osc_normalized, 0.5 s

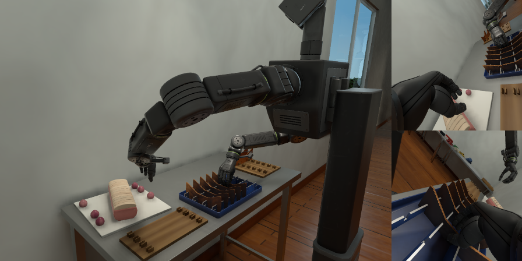R 389 -46 49, 0 5 -100, -19 98 5, 16, tips 13 25 105, 18 54 105, 4 53 105, -11 54 102, -23 56 92. L 433 371 194, 18 -18 -97, -69 68 -26, 16, tips 13 -25 105, 18 -54 105, 4 -54 105, -11 -54 102, -24 -55 92. Base. Camera -287 907 572, 67 -71 -23, -73 -69 2

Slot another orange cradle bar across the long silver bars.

[0.115, -0.250, 0.341, 0.018, -0.002, -0.402, 0.60, 0.000, 0.000, 0.000, 0.000, 0.000, 0.000, 0.000, 0.000, 0.000, 0.000, 0.000, 0.000, 0.000, 0.000, 0.000, 0.000, 0.000, 0.000, 0.000, 0.000, 0.000, 0.61, 0.000, 0.000, 0.000, 0.000, 0.000, 0.000, 0.000, 0.000, 0.000, 0.000, 0.000, 0.000, 0.000, 0.000, 0.000, 0.000, 0.000, 0.000]
